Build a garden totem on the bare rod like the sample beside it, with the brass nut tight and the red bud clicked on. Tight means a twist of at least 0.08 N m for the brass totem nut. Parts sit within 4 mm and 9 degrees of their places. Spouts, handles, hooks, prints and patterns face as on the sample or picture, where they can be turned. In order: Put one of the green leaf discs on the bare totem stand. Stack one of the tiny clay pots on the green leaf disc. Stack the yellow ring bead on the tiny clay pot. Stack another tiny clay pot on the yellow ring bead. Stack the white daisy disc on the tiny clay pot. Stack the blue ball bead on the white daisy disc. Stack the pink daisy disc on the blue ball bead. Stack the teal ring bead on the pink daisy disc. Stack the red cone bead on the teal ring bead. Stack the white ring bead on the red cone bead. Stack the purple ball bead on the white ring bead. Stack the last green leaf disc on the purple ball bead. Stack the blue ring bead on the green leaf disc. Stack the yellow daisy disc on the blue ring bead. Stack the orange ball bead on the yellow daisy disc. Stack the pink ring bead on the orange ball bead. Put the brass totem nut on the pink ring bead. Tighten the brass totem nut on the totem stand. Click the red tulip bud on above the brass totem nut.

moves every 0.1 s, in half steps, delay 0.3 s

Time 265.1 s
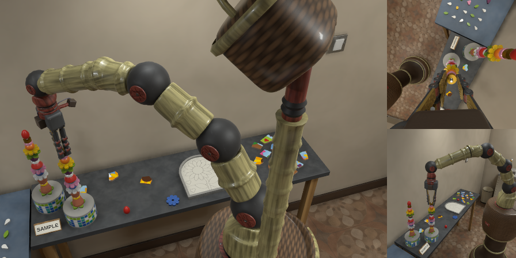C540 R378733497500600500435500576026e469635452

R506498500500542500500
R506498500500566500500
R506498500500594500500
R506498500500608500500
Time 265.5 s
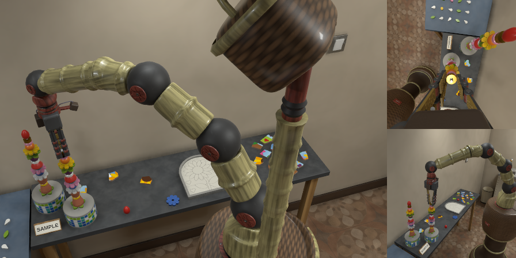C540 R378733497500600500459500591026e469635452

R506498500500612500500
R504498498500612500500
R505498497500606500500
R505498497501580498500
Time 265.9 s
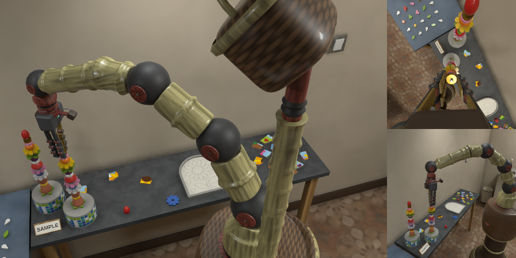C540 R378733497500600500536500593026e470635452

R505498497501554498500
R505498497500540500500
R505498497500536500500
R505498497500536500500
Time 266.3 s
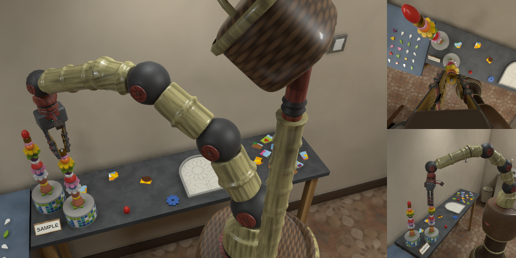C540 R378733497500600500581500559026e470635452

R505498497500542500500
R505498497500566500500
R505498497500594500500
R504498495500608500500
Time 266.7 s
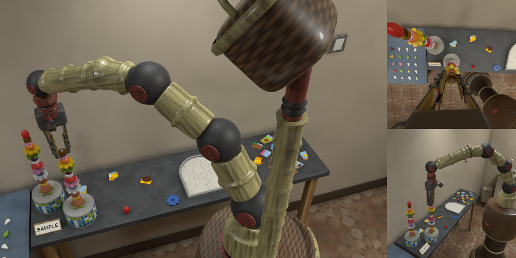C540 R378733497500600500596500530026e470634452

R504498495500610500500
R504498495499612502500
R504498495499612502500
R503498497500612500500
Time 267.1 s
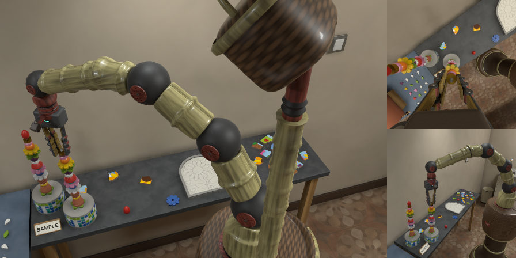C540 R378733497500600501590500457026e469635452

R503498497500610500500
R503498497502610501500
R503498497502604501500
R503498497500566500500
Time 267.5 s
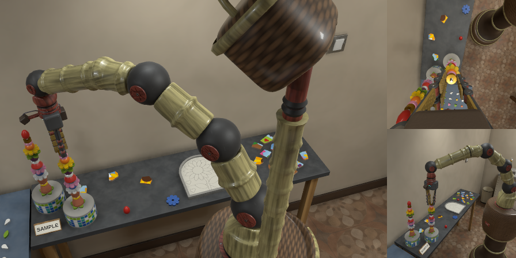C540 R378733497501600500539500408026e469635452

R504498498500524500500
hold
hold
R504498498500500500510
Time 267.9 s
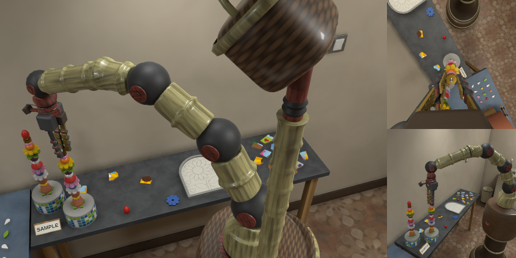C540 R378733497500600500481500402026e469635452

hold
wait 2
R501496498
hold
R503496500500476500500
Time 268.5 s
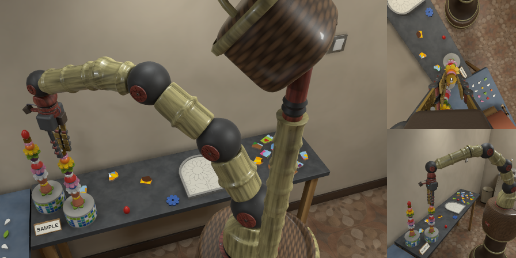C540 R378733497500600500480500402028e469635452

R503496500500432500500
R503496500500400500500
R503496500500390500500
R503498500500390500500
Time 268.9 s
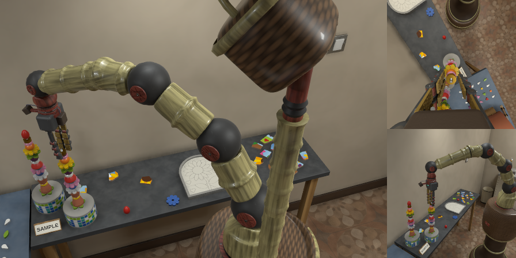C540 R378733497500600500494500400036e469635452

R503498500500388500500
R503496500500388500500
R503496500498388499500
R503496500498390499500
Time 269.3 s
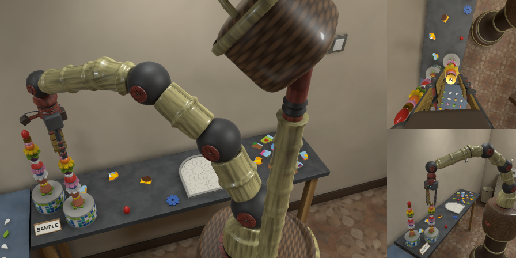C540 R378733497500600500560500420036e469635452

R503498500500390500500
R503496500500388500500
R504496498500388500500
R501496498500390500500
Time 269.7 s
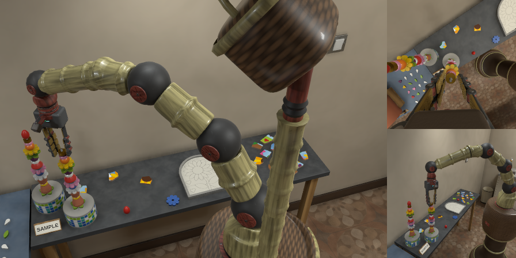C540 R378733497500600500599500489036e469635452

R501498498500390500500
R503498500500388500500
R503498500500388500500
R503496500501388498500
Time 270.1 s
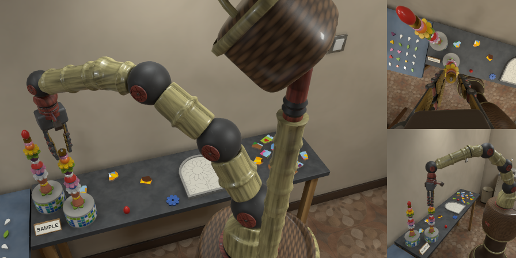C540 R378733497500600500569500573036e469635452

R503496500501390498500
R503496500498390499500
R503496500498388499500
R503496500500388500500
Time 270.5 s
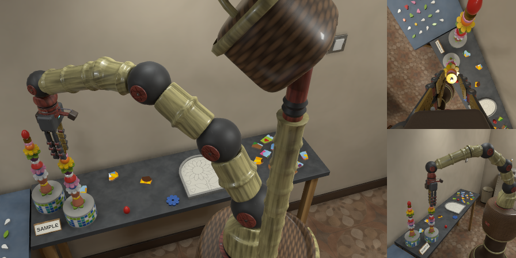C540 R378733497500600500493500600036e469635452

R501496498500388500500
R504496498500390500500
R503498500500390500500
R503498500500388500500
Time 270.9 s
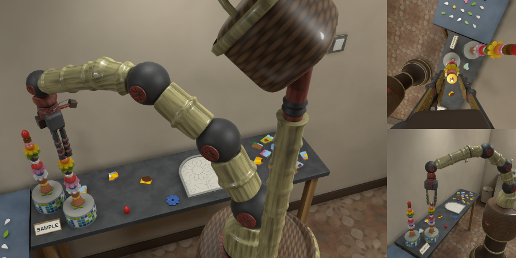C540 R378733497500600500422500563036e469635452

R503498500500388500500
R503496500500390500500
R503496500500390500500
R503496500498414499500
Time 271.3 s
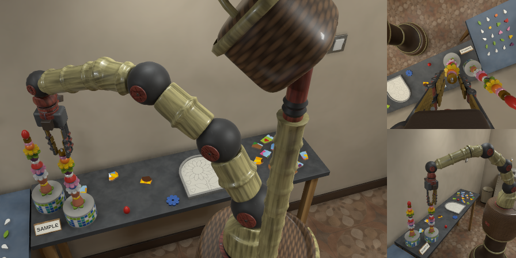C540 R378733497500600500401500485036e469635452

R504496498500456500500
hold
R501496498
R501496498500500500481
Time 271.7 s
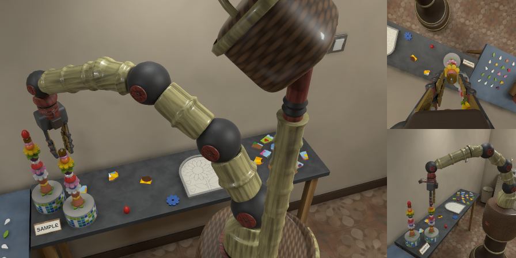C540 R378733497501600500433500426036e469635452

hold
R503498500
hold
hold
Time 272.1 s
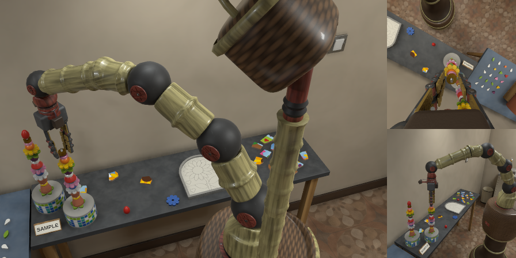C540 R378733497500600500434500425036e469635452

hold
hold
hold
hold
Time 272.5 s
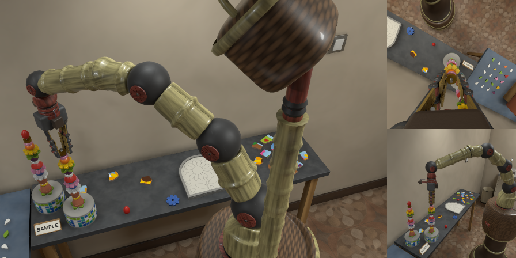C540 R378733497500600500434500425026e469635452

hold
R503496500500546500500
R503496500500592500500
R503496500500610500500
R504496501500612500500
R504496501502612501500
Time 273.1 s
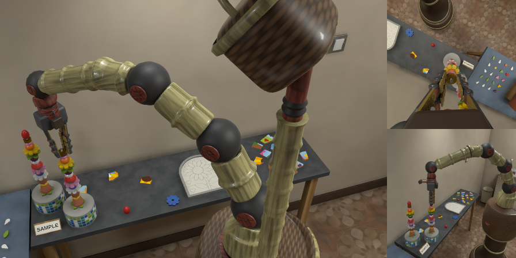C540 R378733497500600500419500441026e469635452

R506496500502606501500
R506496500500580500500
R506496500500554500500
R506496500500540500500
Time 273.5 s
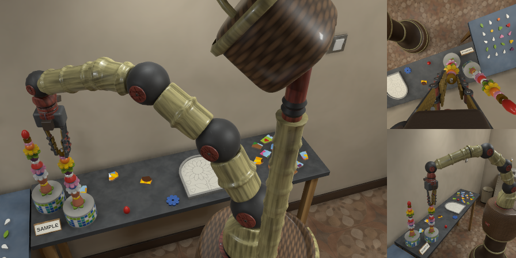C540 R378733497500600500402500519026e469635452

R506496500500536500500
R506496500500536500500
R506496500500542500500
R506496500500568500500
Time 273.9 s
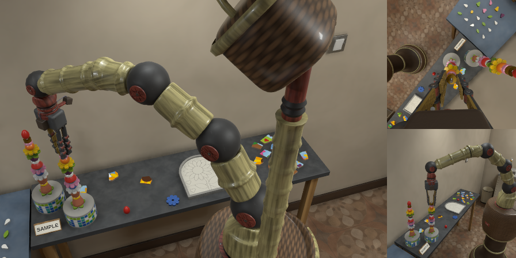C540 R378733497500600500417500556026e469635452

R506496500500594500500
R503496500500608500500
R503498500502610501500
R504498498502612501500
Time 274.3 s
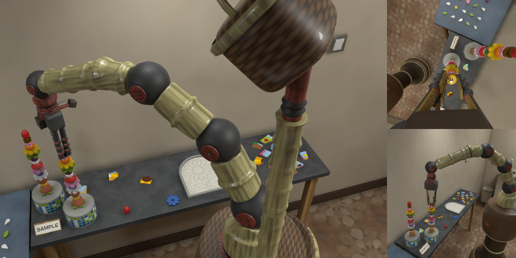C540 R378733497500600500440500580026e469635452

R507496498500606500500
R507496498500580500500
R504496498500554500500
R504496498500540500500
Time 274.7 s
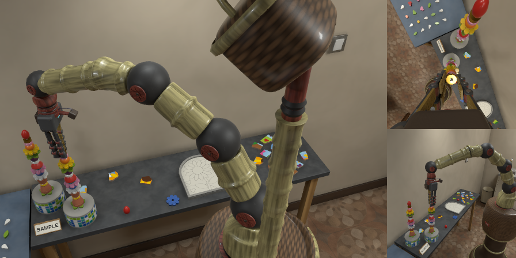C540 R378733497500600500526500596026e470635452

R504496498500536500500
R505496497498536499500
R505496497498542499500
R505496497500568500500
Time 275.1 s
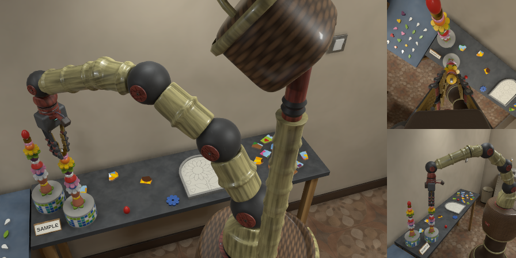C540 R378733497499600500560500580026e470634452

R505496497500594500500
R505496497500608500500
R503498497500610500500
R503498497500612500500
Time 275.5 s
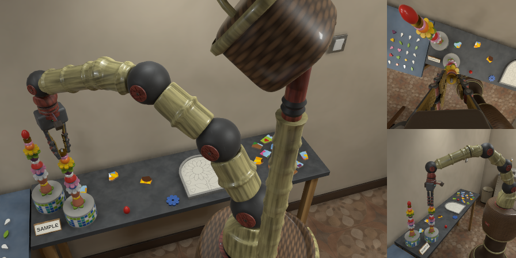C540 R378733497500600500589500545026e470634452

R504496495500612500500
R504496495500612500500
R504496495500610500500
R503496497500610500500
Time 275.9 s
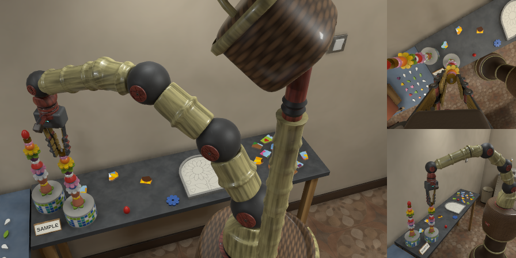C540 R378733497500600500597500476026e469635452

R503496497502612501500
R503496497502612501500
R503496497502604501500
R503496497502566501500
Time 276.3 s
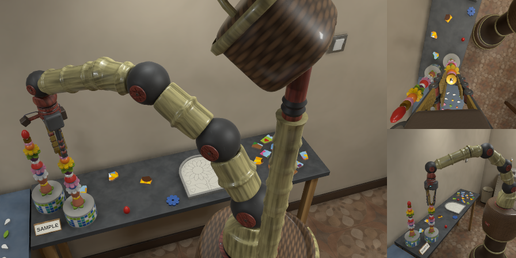C540 R378733497501600500539500408026e469635452

hold
R504496498500504500500
hold
R504496498500500500510
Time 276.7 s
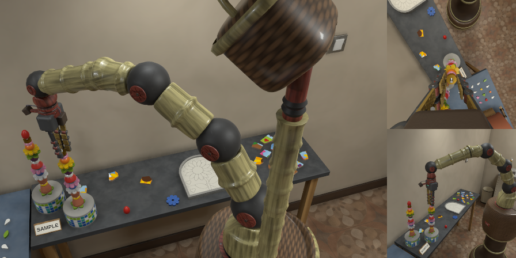C540 R378733497500600500482500402026e469635452

hold
hold
hold
hold
hold
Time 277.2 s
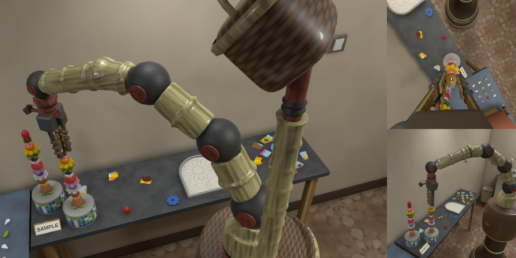C540 R378733497500600500480500402026e470635452

R500498500500492500500
R500498500500454500500
R503498500500412500500
R503496500500392500500
